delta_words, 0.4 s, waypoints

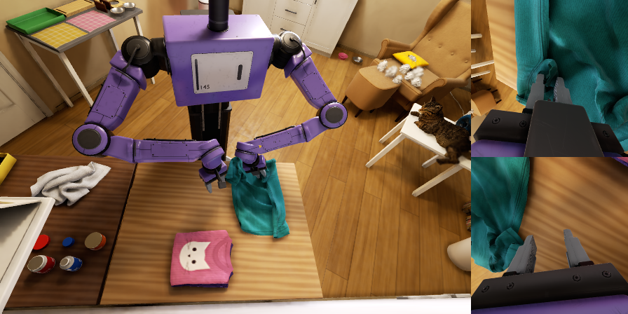R -8 779 386, 10 99 -9, -81 3 -59, 48. L 202 850 490, 47 88 2, -88 47 -2, 20. Base. Camera 883, 8 82 56, 100 -10 0

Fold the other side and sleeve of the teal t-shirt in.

R right 1 up 1 near 8 tipaway 1 cw 3 L left 3 up 11 B500500500
